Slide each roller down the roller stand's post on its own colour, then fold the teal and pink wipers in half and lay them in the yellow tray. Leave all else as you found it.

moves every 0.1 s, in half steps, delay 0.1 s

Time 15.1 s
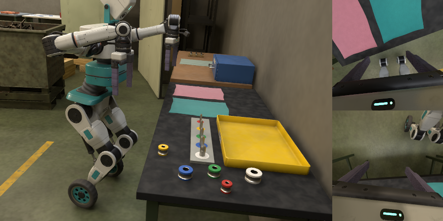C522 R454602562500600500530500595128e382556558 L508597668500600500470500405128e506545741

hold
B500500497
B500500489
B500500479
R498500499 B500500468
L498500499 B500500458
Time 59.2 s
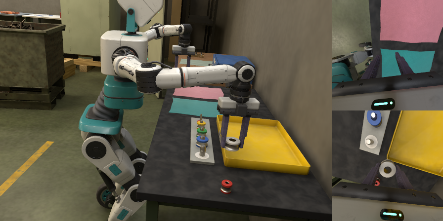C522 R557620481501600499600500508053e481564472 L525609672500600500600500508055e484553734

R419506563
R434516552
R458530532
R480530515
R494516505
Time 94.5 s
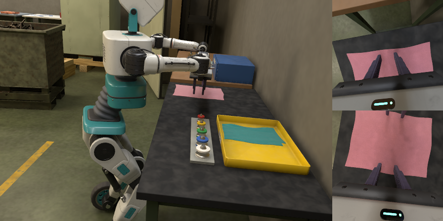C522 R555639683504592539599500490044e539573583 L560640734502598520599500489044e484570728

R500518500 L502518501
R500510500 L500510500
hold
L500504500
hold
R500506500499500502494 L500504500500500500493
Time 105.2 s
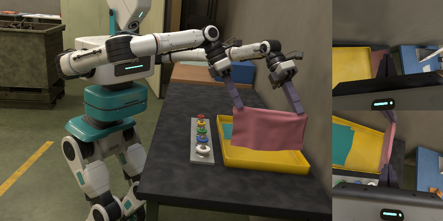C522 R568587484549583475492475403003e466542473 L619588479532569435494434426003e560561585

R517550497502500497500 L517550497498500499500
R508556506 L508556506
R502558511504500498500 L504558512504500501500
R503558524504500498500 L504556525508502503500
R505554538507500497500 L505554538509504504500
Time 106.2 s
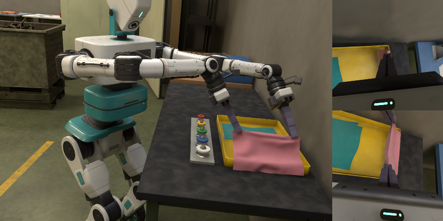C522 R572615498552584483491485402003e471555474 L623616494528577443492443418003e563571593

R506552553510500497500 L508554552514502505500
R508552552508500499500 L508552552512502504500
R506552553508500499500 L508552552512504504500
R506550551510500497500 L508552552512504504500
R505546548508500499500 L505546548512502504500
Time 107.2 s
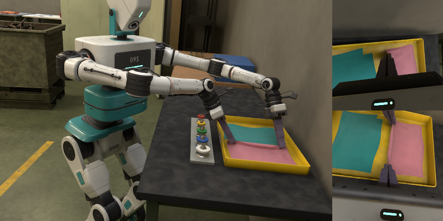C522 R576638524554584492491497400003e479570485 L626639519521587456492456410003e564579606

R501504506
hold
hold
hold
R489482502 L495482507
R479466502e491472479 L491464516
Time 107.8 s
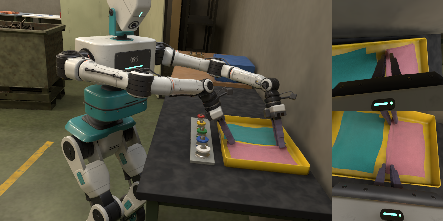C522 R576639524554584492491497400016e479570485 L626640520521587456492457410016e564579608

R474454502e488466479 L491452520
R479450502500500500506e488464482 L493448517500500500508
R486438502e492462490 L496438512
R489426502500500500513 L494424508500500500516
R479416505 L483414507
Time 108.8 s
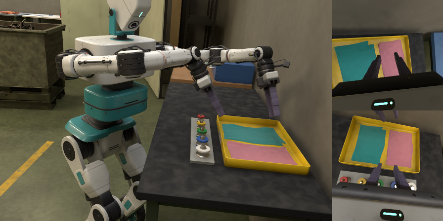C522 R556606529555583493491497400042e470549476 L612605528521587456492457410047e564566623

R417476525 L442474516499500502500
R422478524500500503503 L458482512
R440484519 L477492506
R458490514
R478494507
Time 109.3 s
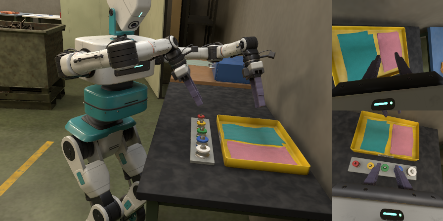C522 R537600535555583493491497400050e466544472 L600600531521587456492456410050e563565629

R492498501
hold
hold
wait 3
R500500503
hold
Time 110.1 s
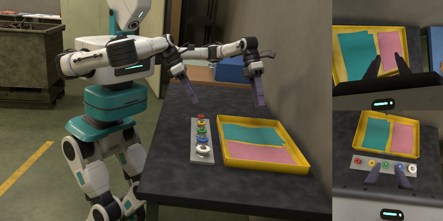C522 R534600536554584493491497400050e466543472 L600600531521587456492456410050e563565629

hold
hold
hold
hold
hold
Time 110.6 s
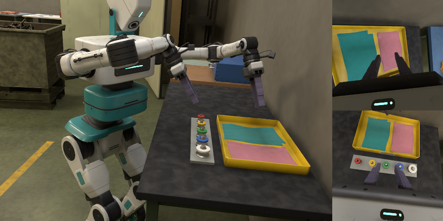C522 R534600536554584493491497400050e466543473 L600600531521587456492456410050e563565629

hold
hold
hold
hold
hold
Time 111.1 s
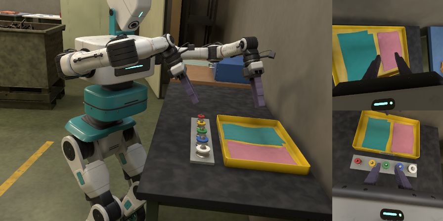C522 R534600536554584493491497400050e466543473 L600600531521587456492456410050e563565629

done
